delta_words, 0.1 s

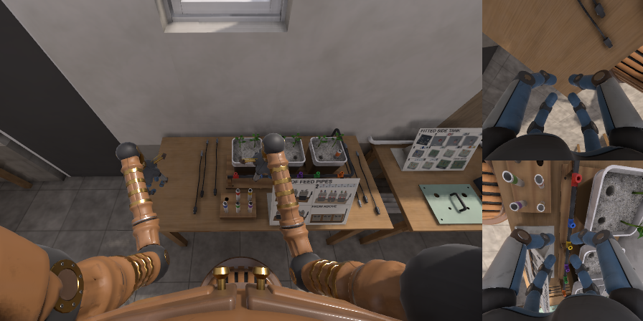R 114 843 478, 0 98 18, 66 -13 74, 50, tips 0 -35 179, 35 0 179, 0 35 179, -35 0 179. L -435 919 443, 0 100 0, 100 0 0, 40, tips 0 30 179, 30 0 179, 0 -30 179, -30 0 179. Base. Head 0 57. Camera 1116, 0 84 54, 100 0 0

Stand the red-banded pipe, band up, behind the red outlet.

R left 50 down 16 near 17 tipnear 4 cw 2 tipleft 1 open 1t500500500i500500500m500501499r500500500 L right 0 tipaway 0 open 1t500500500i500500500m500500500r500500500 B500500500
